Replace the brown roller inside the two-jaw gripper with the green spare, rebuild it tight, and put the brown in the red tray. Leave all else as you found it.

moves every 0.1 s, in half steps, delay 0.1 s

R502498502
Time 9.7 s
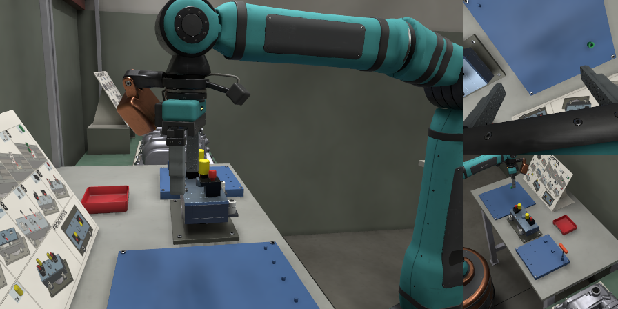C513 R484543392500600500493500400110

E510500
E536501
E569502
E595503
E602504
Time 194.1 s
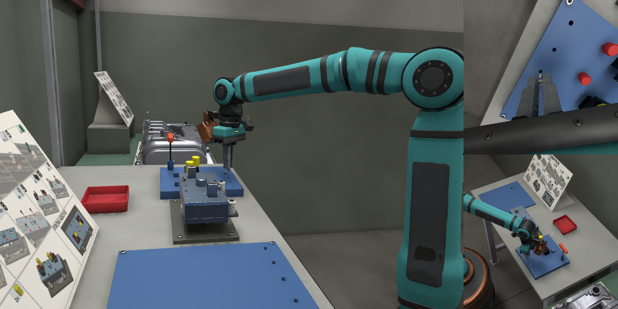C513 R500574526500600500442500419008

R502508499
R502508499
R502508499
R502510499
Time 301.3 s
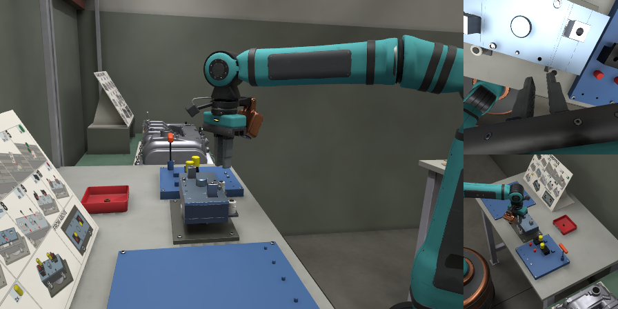C513 R497559478500600499417500556018

R508522609503394500500
R507526611503392501500
R509528612503392501500
R507534615502390500500
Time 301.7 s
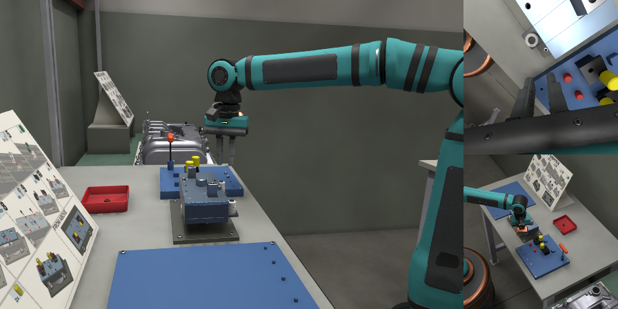C513 R498563495500600499400500502018

R508538614502388500500
R507540614502388500500
R509540613502388501500
R507536600502402501500
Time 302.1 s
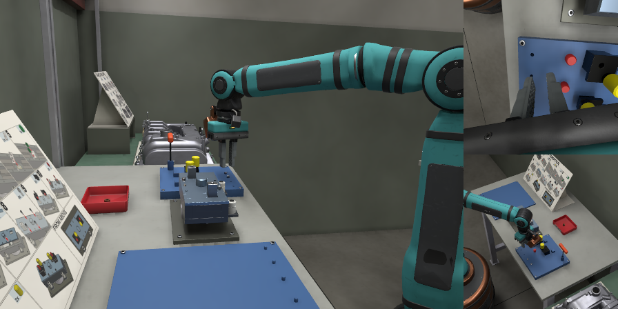C513 R499570515500600499421500438018

R506530579502420501500
R505518550501450501500
hold
hold
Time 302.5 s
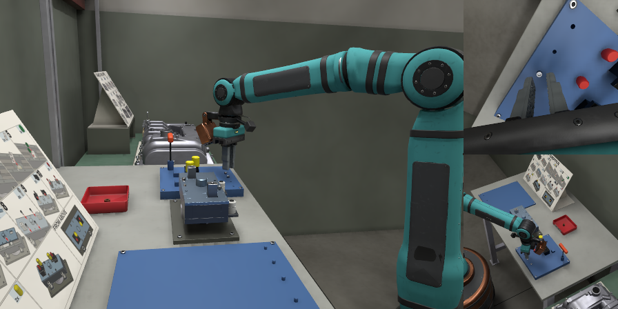C513 R500574527500600499450499414018

hold
hold
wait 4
R501496497500498500500
hold
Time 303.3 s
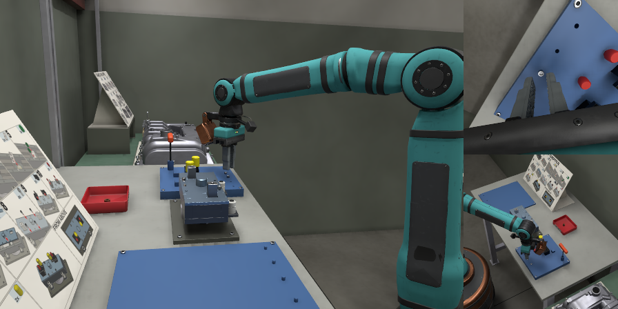C513 R500574527500600500450500413018

hold
hold
R502516499
R502532499
R502540499
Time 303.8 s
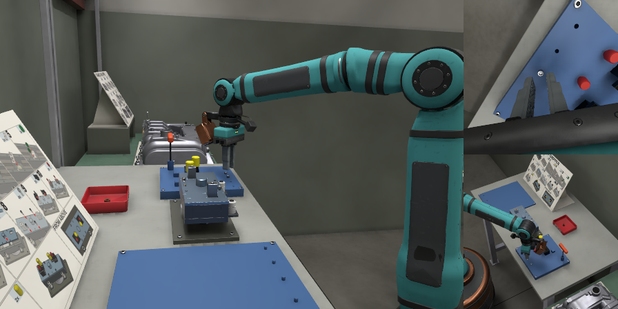C513 R500576526500600500450500413018

R502532496
R502516496
hold
hold
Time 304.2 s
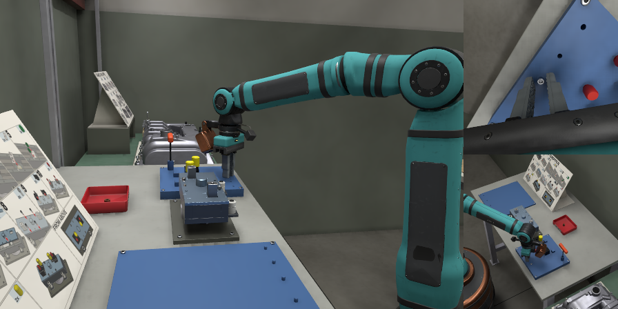C513 R500581526500600500450500413018

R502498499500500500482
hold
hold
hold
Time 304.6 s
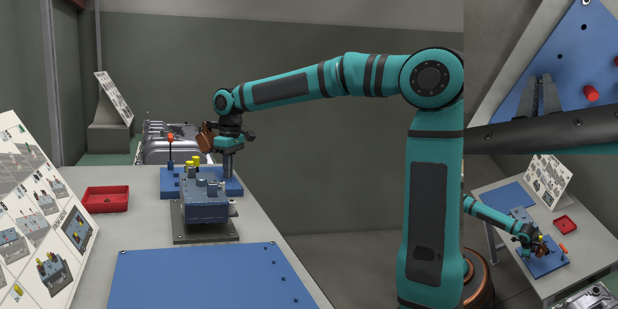C513 R500581526500600499450500413008

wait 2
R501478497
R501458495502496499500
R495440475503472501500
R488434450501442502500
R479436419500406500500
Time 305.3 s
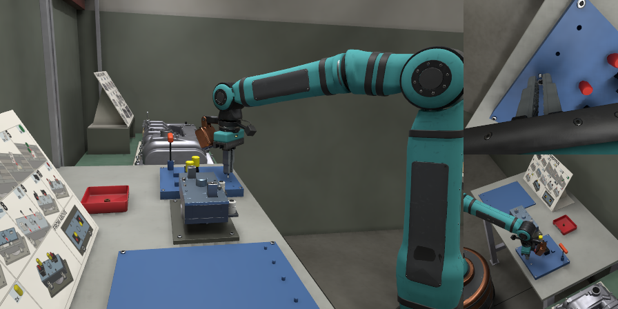C513 R499573523500600501464500407008

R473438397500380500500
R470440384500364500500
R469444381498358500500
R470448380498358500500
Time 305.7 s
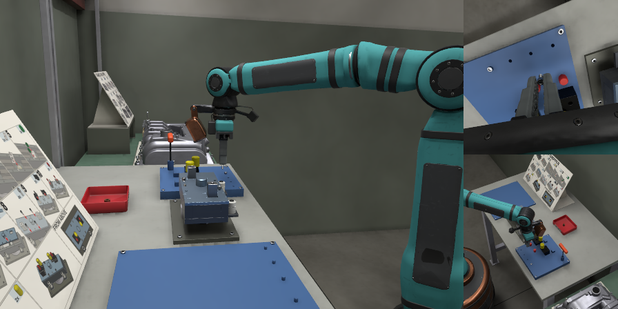C513 R494564507500600501529501404009

R469450380498358499500
R468454381498358499500
R467456379499356499500
R468464381497356499500
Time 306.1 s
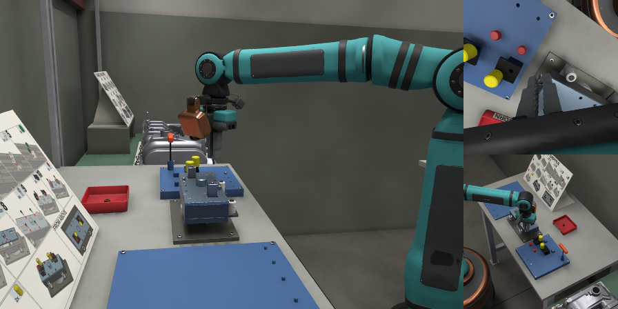C513 R488556486500600501592501461008

R469472380498356499500
R468482380498358500500
R468492382498358500500
R470504385498364499500
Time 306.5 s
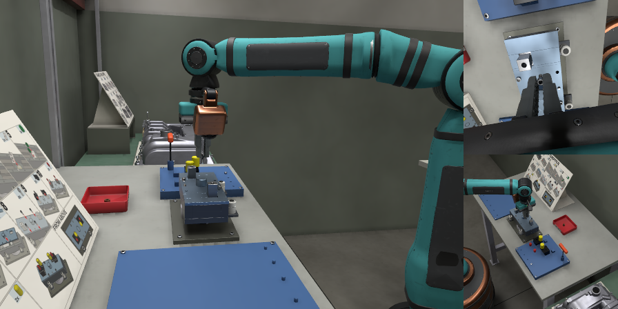C513 R483551465500600501589500546008

R472516395498374499500
R477528419500404500500
R487534447498438501500
R496524476498470501500
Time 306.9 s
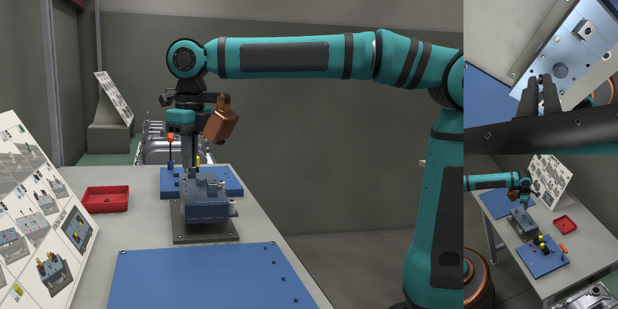C513 R478555448500600501537499593008

R501512491
hold
hold
hold
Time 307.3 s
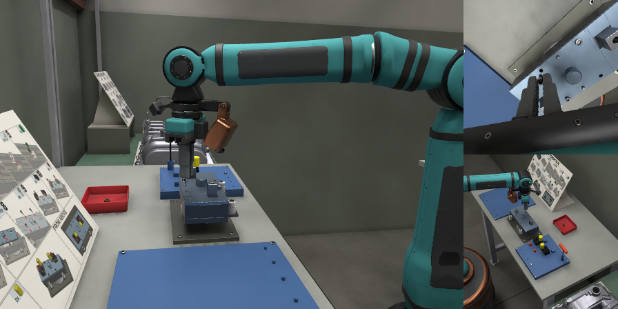C513 R477557446500600500529500596008

hold
hold
hold
R501498502
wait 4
R504502499
R504506499
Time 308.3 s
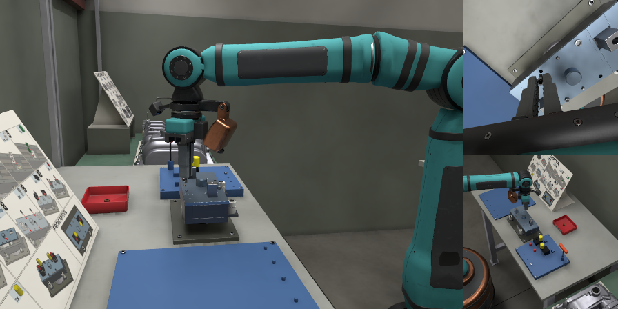C513 R477558446500600500529500596008

R504510499
R502510499
R502510499
R502508499
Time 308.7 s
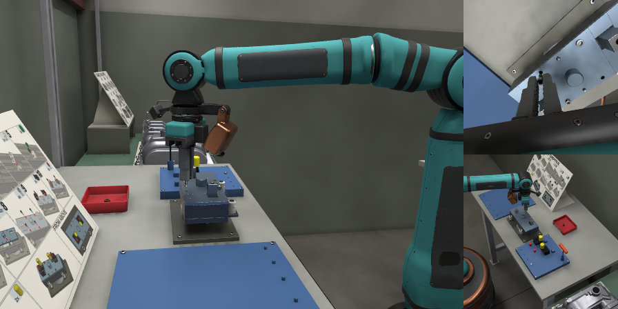C513 R477560446500600500529500596008

R502510499
R502510499
R502510501
R502510501
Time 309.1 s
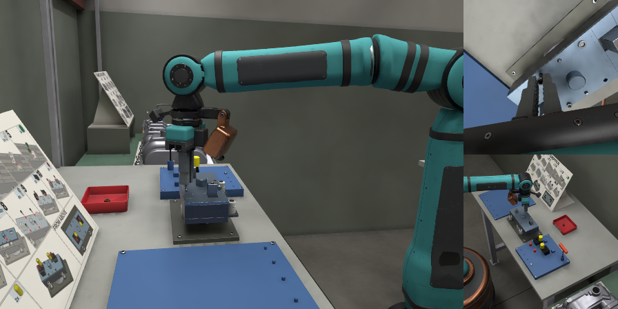C513 R477562446500600500529500596008

R502508499
R502510499
R502508499
R502510499
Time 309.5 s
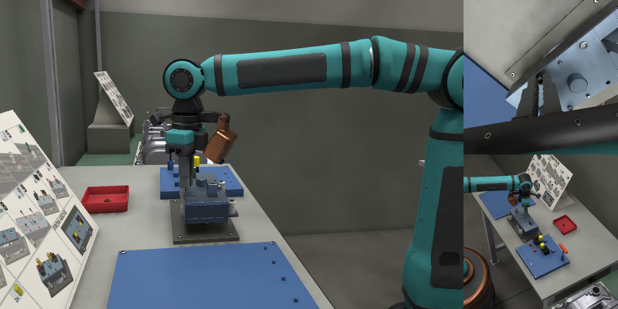C513 R477564446500600500529500596008

hold
hold
hold
R504500499500544500500
